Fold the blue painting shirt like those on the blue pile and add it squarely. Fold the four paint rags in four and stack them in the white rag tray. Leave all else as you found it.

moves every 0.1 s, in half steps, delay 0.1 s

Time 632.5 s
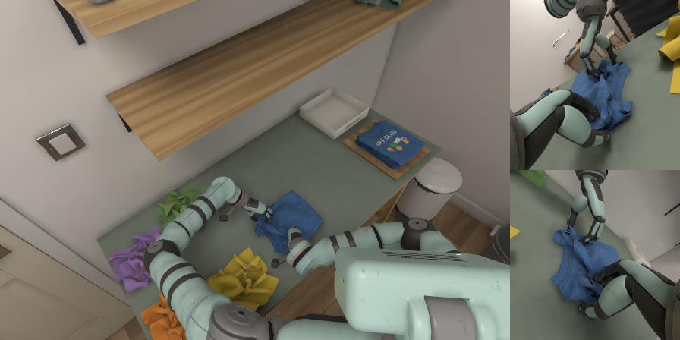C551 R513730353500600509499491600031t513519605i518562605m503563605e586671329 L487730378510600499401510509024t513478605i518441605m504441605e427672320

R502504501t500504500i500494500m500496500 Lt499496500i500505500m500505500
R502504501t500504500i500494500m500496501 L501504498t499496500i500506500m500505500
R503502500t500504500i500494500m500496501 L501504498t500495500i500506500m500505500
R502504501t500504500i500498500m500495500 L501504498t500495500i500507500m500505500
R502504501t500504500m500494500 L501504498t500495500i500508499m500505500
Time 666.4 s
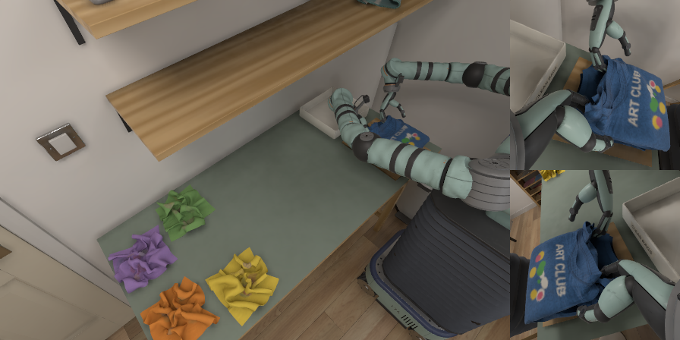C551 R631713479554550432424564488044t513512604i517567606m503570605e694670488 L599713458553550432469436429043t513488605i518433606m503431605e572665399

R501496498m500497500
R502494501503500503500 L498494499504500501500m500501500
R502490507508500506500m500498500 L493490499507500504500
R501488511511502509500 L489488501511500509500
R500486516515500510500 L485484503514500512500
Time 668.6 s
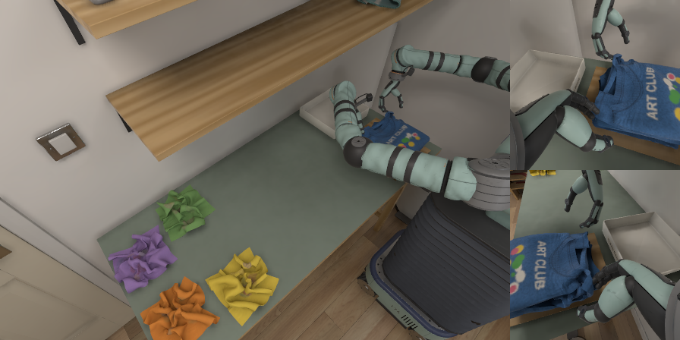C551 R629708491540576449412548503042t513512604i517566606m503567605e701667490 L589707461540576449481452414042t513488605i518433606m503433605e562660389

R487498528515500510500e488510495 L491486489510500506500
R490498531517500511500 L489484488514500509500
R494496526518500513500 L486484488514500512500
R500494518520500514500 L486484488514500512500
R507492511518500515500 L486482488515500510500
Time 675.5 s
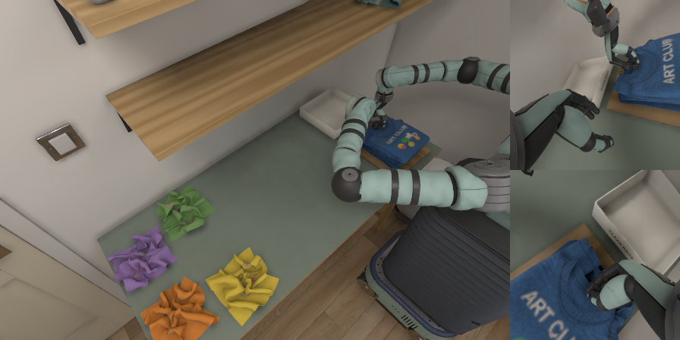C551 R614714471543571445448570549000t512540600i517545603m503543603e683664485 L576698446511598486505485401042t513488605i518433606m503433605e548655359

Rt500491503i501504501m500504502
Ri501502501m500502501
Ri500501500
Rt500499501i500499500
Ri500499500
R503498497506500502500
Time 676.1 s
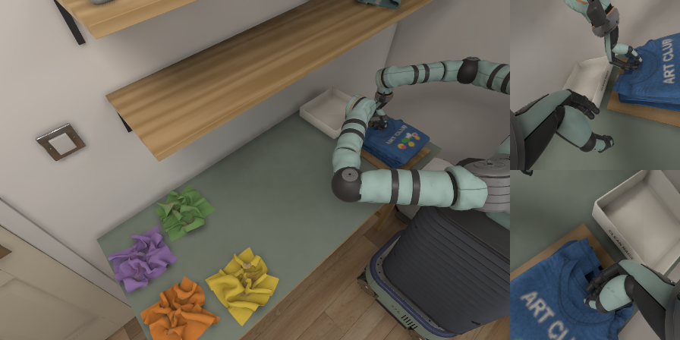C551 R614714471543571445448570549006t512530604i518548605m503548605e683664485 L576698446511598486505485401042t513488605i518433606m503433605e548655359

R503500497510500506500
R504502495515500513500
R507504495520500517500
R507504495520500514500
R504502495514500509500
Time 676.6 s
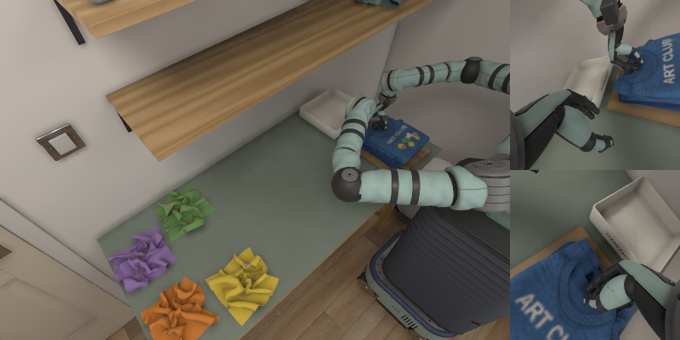C551 R615716470536582455441557557005t512530605i518548606m503548605e688665487 L576698446511598486505485401042t513488605i518433606m503433605e548655359

R500498500506500505500
R499498504
R496498507
R495496509
R494496510
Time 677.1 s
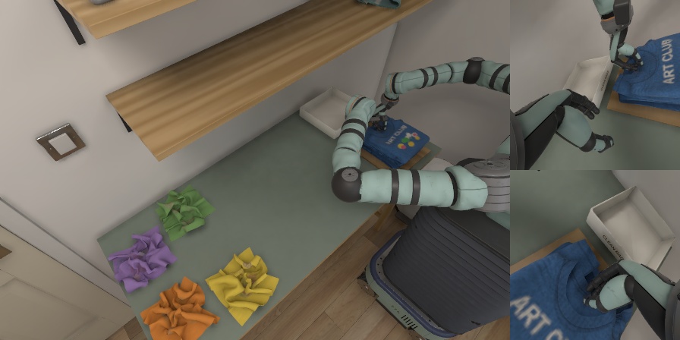C551 R614716472533585458440553560005t512530605i518548606m503548605e688665487 L576698446511598486505485401042t513488605i518433606m503433605e548655359

R492498509
R494498508
R498496506
R500496503
hold
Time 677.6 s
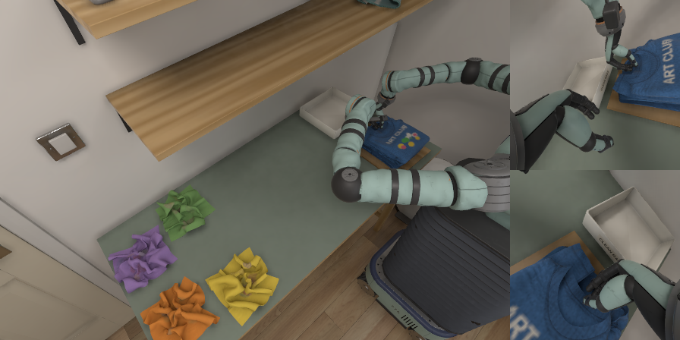C551 R612716474533585458440553560005t512530605i518548606m503548605e687665487 L576698446511598486505485401042t513488605i518433606m503433605e548655359

hold
R503496497497500497500t500498500i500503500m500502500
R505496497495500496500t500493500i500508500m500508500
R505496497494500495500t500492500i500508500m500508500
R507494495491500495500
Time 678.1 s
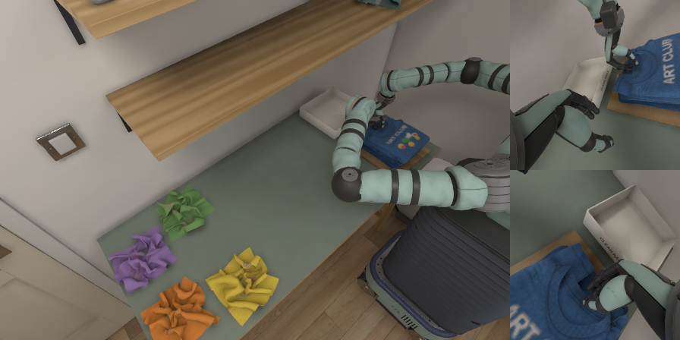C551 R612716474535582456441557558016t512525605i518554606m503553605e686665486 L576698446511598486505485401042t513488605i518433606m503433605e548655359

R507494495493500496500m500504500
R505496497494500495500m500503500
hold
hold
R505498497
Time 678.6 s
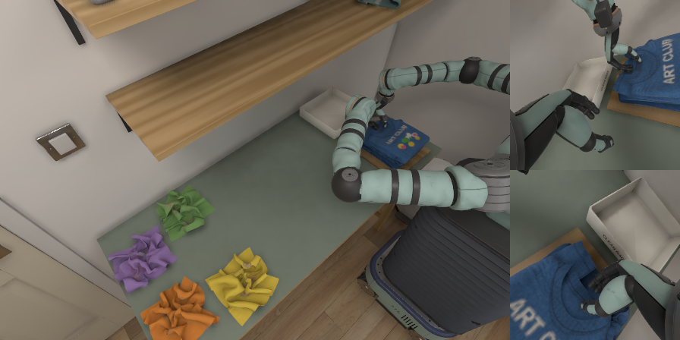C551 R613715473538579452443561555022t512522605i518556606m503557605e685664486 L576698446511598486505485401042t513488605i518433606m503433605e548655359

R508498494
R509498489
R512498486
R513498485m501500501
R512498486
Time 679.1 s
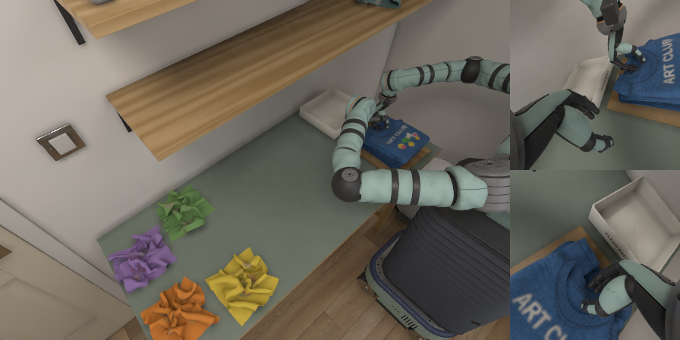C551 R615716470538579452443561555022t512522605i518556606m503558605e687664487 L576698446511598486505485401042t513488605i518433606m503433605e548655359

R509498489
R508498494
R507498495
Rm499500500
hold
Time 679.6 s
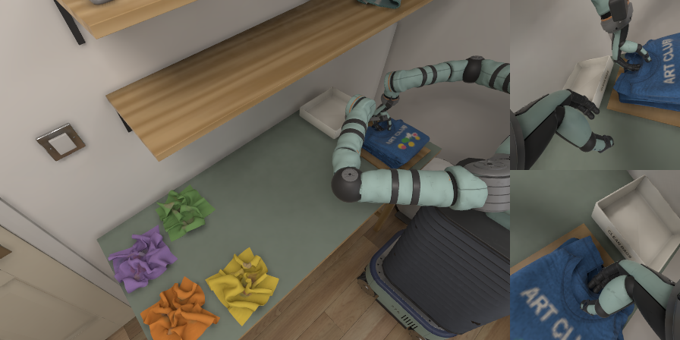C551 R617716469538579452443561555022t512522605i518556606m504557606e688664487 L576698446511598486505485401042t513488605i518433606m503433605e548655359

R501498498
hold
hold
R504498498503502503500t500504500i500497500m500497500
R503498497509502508500t501508498i500494499m500497499
R503498497515500513500t500503500i500497500m500497500
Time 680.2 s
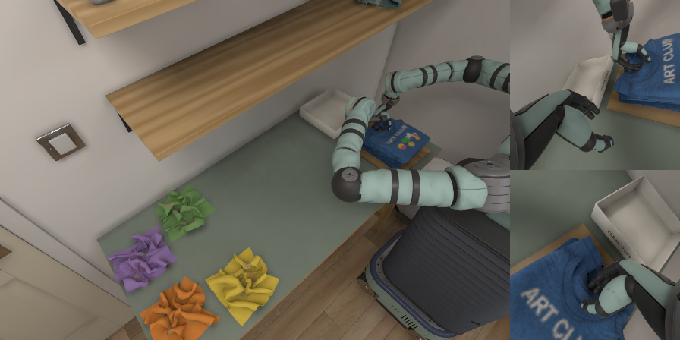C551 R616716469536582454442558557017t513525604i518554605m503555605e689664488 L576698446511598486505485401042t513488605i518433606m503433605e548655359

R504498498520500514500t501507498i499495498m500497499e517514501
R505498497523500516500t501512496i499492497m500495498
R504500495526500519500t501514495i499491497m500495498
R504500495526500519500t500507498i500496499m500498499
R504500495526500519500t500501500i500499500
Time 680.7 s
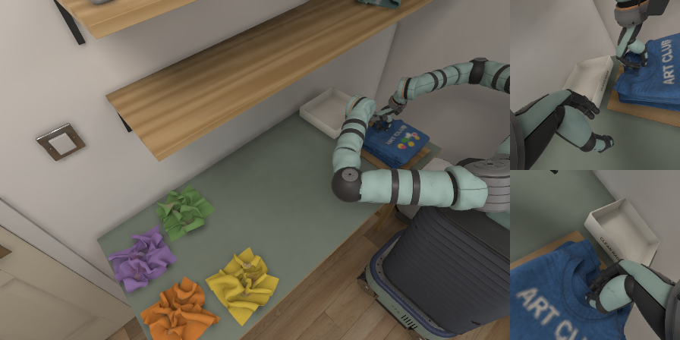C551 R617717469521594474434533568001t513535602i517547603m503549603e694667489 L576698446511598486505485401042t513488605i518433606m503433605e548655359

R504500495524498518500t500499501i500500501m500501501
R504500495520498517500t500498501i500501501
R504500495515500513500t500497501
R503498497512500510500t500497501
hold
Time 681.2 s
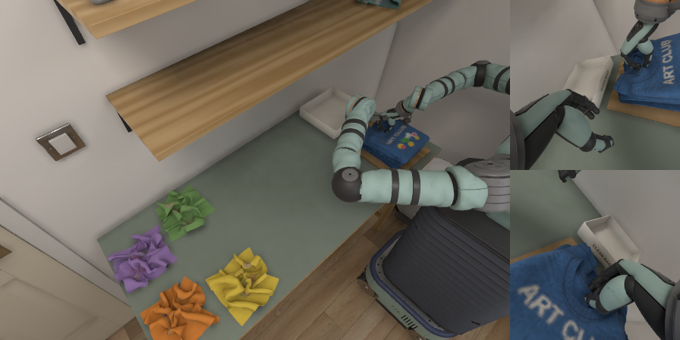C551 R616717469507599491430511571005t513532603i517548604m503550604e698670488 L576698446511598486505485401042t513488605i518433606m503433605e548655359

Rt500498501i500501501
R503498500t500498501
Rm500500501
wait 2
R500498500t500503499i500498499m500498499
Rt501513496i500491497m500495498
R499498502t503525489i499484493m500491496
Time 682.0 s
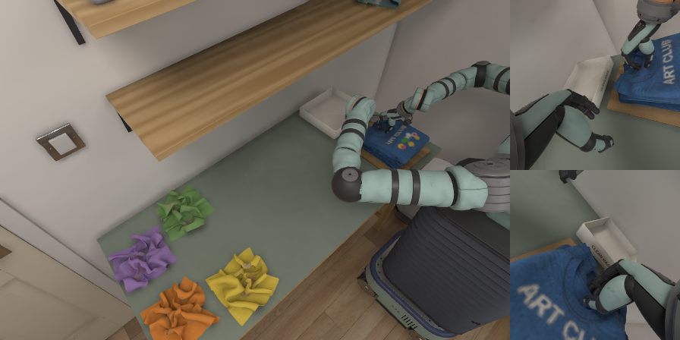C551 R616718469506599491430511571005t513531604i517548605m503550605e698671488 L576698446511598486505485401042t513488605i518433606m503433605e548655359

Rt504530483i499481490m501490495
R499498502i500480489m501490495
hold
R500496500t504529483
R500496500i499479489
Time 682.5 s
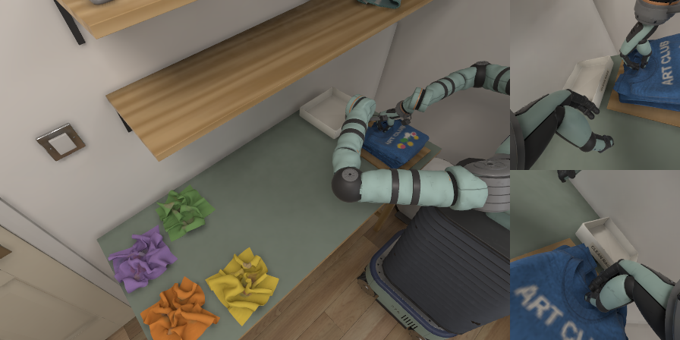C551 R616718469506599491430511571000t513535603i517546604m504547604e698671488 L576698446511598486505485401042t513488605i518433606m503433605e548655359

R500498500
R502496501
R502492501t504529483m500490496
R499488502
R496484505m500490495
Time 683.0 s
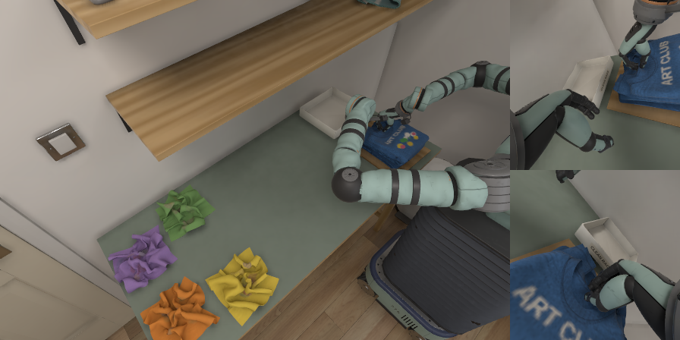C551 R615717470506599491430511571000t514535603i518546605m504546604e697670488 L576698446511598486505485401042t513488605i518433606m503433605e548655359

R495480509t504530483i498478489m500490495
R493482512
R490486512
R491492511t503530482i498477488m500492496
R494494510
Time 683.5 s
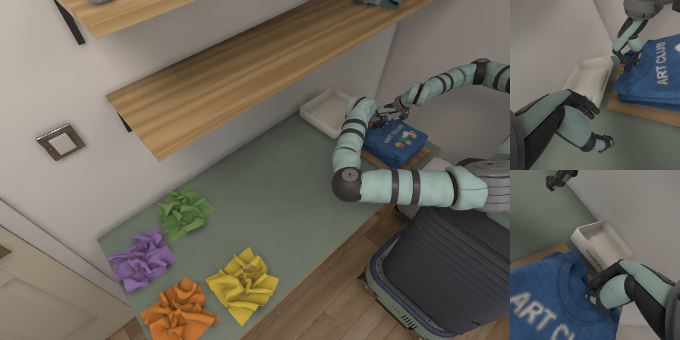C551 R613713473506599491430511571000t514536603i518547605m504542603e696668489 L576698446511598486505485401042t513488605i518433606m503433605e548655359

hold
Ri498476487
R501498498
hold
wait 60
R499498502
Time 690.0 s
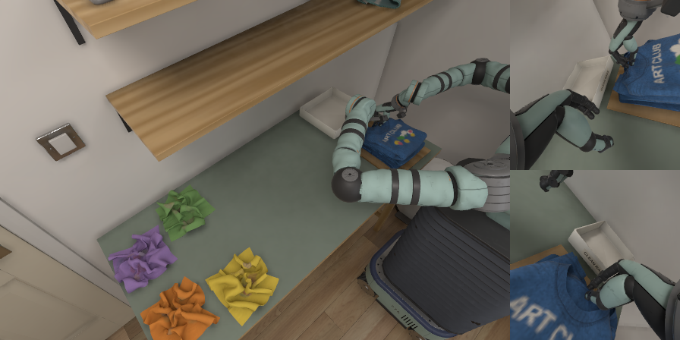C551 R612713474506599491430511571000t514537603i518547605m502540602e696668489 L576698446511598486505485401042t513488605i518433606m503433605e548655359

R496498505
R495498506
R492498509
R491498511
R491500511
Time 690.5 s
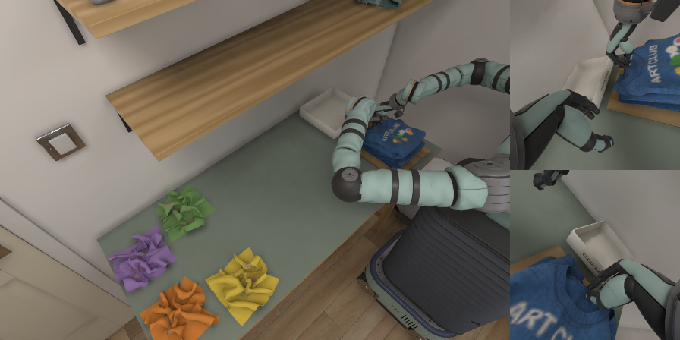C551 R610714476507599491430511571000t514537603i518547605m502540602e694668488 L576698446511598486505485401042t513488605i518433606m503433605e548655359

R494500508
R496498507
hold
hold
hold
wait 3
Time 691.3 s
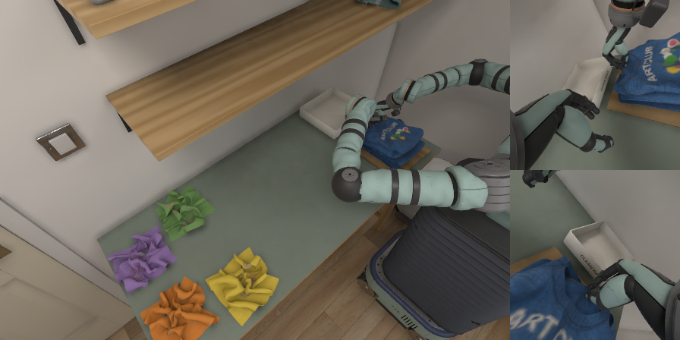C551 R608714478506599491430511571000t514537603i518547605m502540602e694668488 L576698446511598486505485401042t513488605i518433606m503433605e548655359

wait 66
Lt513495500i501492500m500496501
Lt535476494i502473495m500483502
Lt544457481i503459486m500464498
Lt531444467i504460480m500449485
Lt504445462m501461484
Lt489462473i501489491m501479487
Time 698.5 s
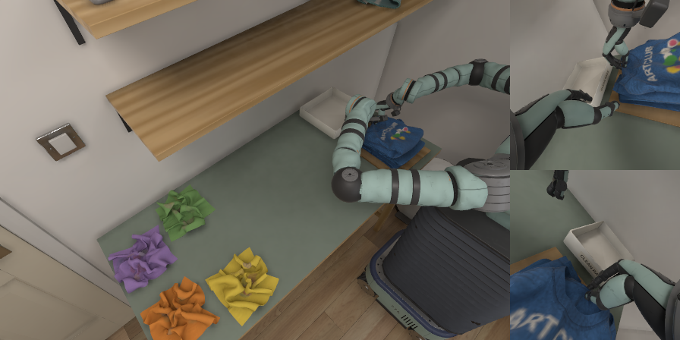C551 R608714478506599491430511571000t514537603i518547605m502540602e694668488 L576698446511598486505485401039t562441582i521390591m503388600e548655359

Lt486480486i501493493m501491492
Lt492494498m500493493
Lt495498500
hold
Li500499499
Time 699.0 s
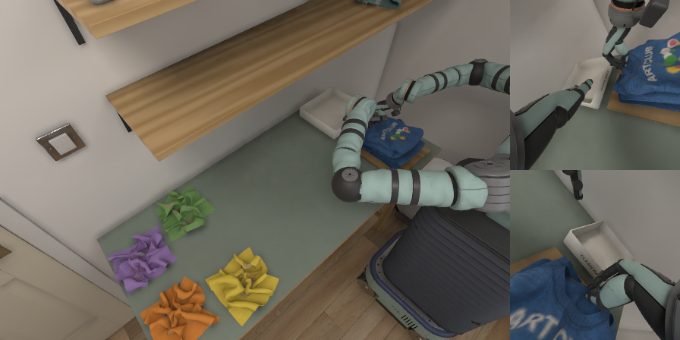C551 R608714478506599491430511571000t514537603i518547605m502540602e694668488 L576698446511598486505485401025t546413562i523380581m504371586e548655359

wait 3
L508498491503504500500
L514500483507508501500
L519504474510512501500
L523506470513516500500
L527508468513518500500
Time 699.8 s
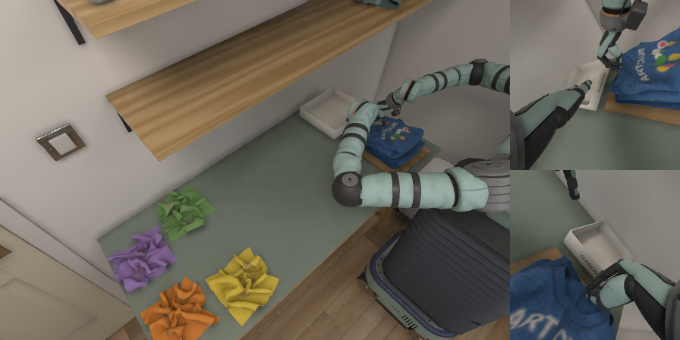C551 R608714478506599491430511571000t514537603i518547605m502540602e694668488 L579699442509599491498491400025t546413562i523379581m504371586e548657352

L531510466514520499500
L531510466516520500500
L531510469516520500500
L529512472516520500500
L529512475516522500500
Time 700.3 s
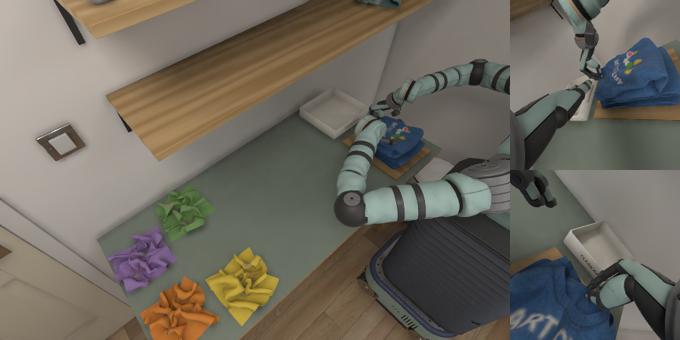C551 R608714478506599491430511571000t514537603i518547605m502540602e694668488 L587703434508600504479506402025t546413562i523379581m504371586e549662341

L528512476516522500500
L528512479516520500500
L525512482516520500500
L526512485514520499500
L527514489514520496500
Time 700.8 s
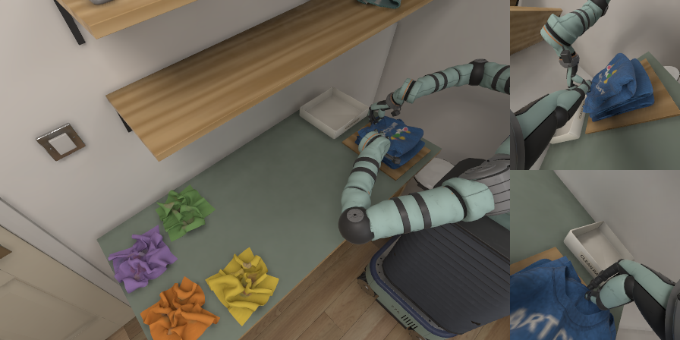C551 R608714478506599491430511571000t514537603i518547605m502540602e694668488 L594707429510598518460520411025t546413562i523379581m504371586e551667333

L528514495512522495500
L534514503511522493500
L545514512511522493500
L554514519509522492500
L560514525511522491500
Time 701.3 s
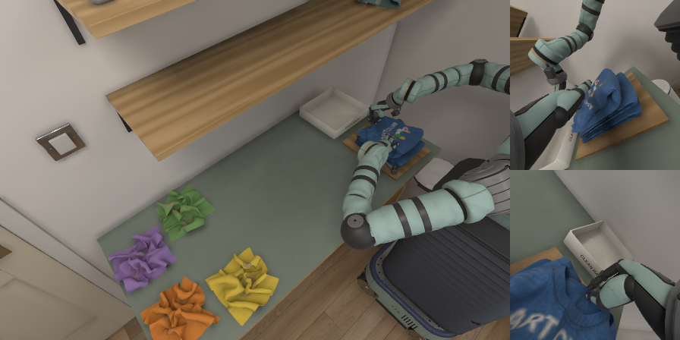C551 R608714478506599491430511571000t514537603i518547605m502540602e694668488 L604712430520595526444532424025t546413562i523379581m504371586e553674337

L568516531511522491500
L571516536509522492500
L567514538509520492500
L561512536508518494500
L548508530507514495500
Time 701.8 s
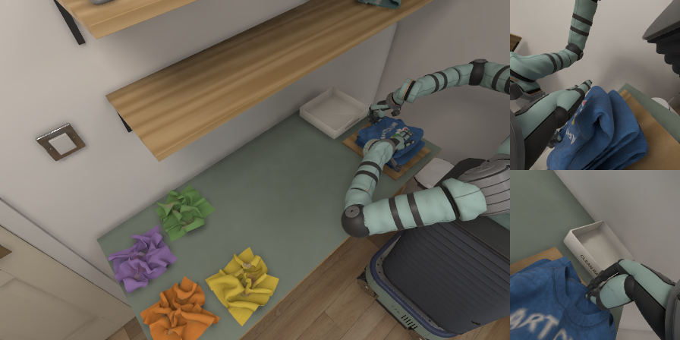C551 R608714478506599491430511571000t514537603i518547605m502540602e694668488 L622716440533590529433544440025t546413562i523379581m504371586e559686352

L533504520505510497500
L518500510
L507498501
hold
hold
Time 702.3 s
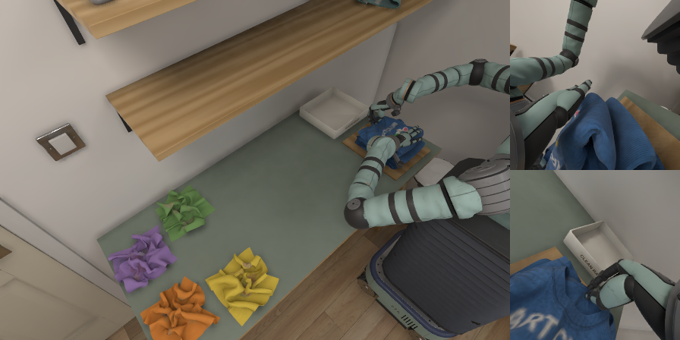C551 R608714478506599491430511571000t514537603i518547605m502540602e694668488 L628718444537588529430547445025t546413562i523379581m504371586e561689356

hold
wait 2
L503502500
L503506500
L503512500
L506516500
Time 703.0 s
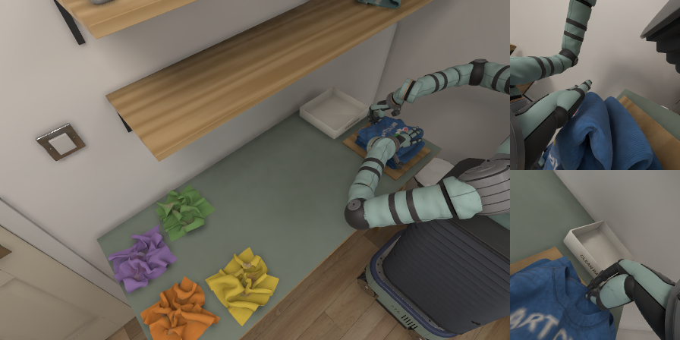C551 R608714478506599491430511571000t514537603i518547605m502540602e694668488 L628720444537588529430547445025t546413562i523379581m504371586e562690356

L507518498
L508520496
L508520496
L509520495
L511520493
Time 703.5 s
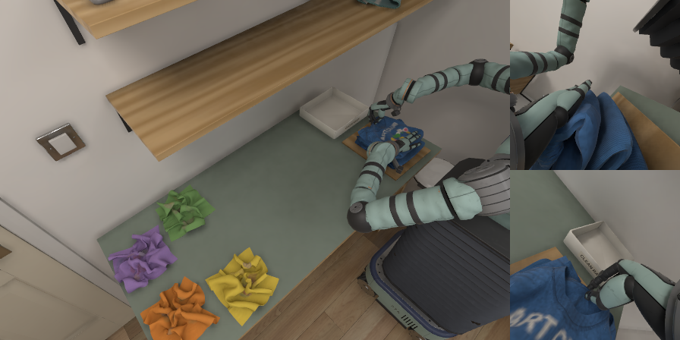C551 R608714478506599491430511571000t514537603i518547605m502540602e694668488 L630726444537588529430547445025t546413562i523379581m504371586e565693355

L511520493
L509516492
L509514492
L509510492
L508508494
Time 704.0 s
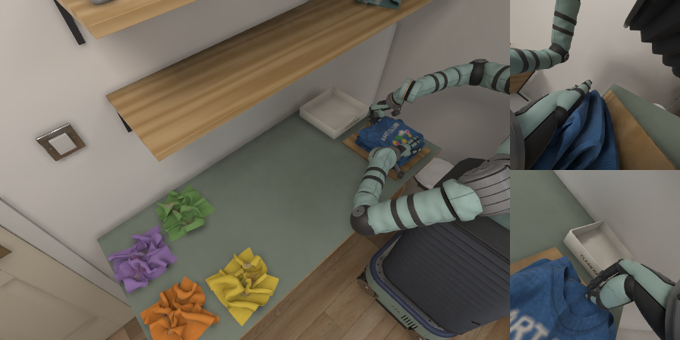C551 R608714478506599491430511571000t514537603i518547605m502540602e694668488 L632731442537588529431547445025t546413562i523379581m503370585e567696354

hold
hold
Lt501500500m501502501
hold
Lm501502502
hold
